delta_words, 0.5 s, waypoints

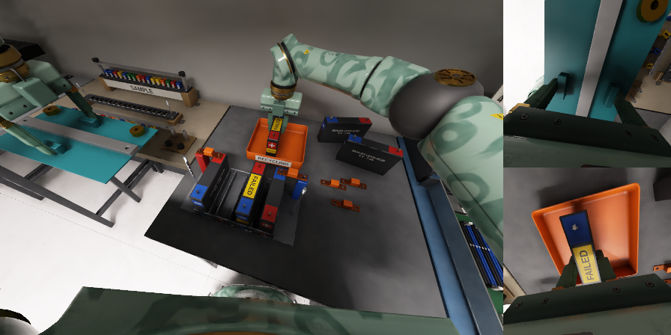R 85 371 446, 0 100 0, 96 0 -27, 34. L -395 246 283, 0 100 0, 31 0 95, 99. Base. Head 4 53. Camera 453, 0 80 60, 100 0 0

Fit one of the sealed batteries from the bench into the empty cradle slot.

R down 1 tipaway 0 open 12 L up 2 near 1 tipaway 0 close 10 B500500500
